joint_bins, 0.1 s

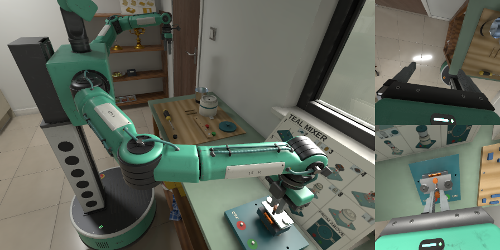R joints 89 74 -87 60 89 -91 -14, 557 -740 138, 0 0 -100, 1 -100 0, 13. L joints 134 64 -121 94 108 -98 26, 553 457 313, 0 0 -100, 0 -100 0, 110. Torso joints 602. Base. Camera 183 -943 647, 30 77 -57, 94 -35 3

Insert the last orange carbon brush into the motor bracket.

127 128 128 128 128 129 128 22 128 128 128 128 128 128 128 255 128 128 128 128
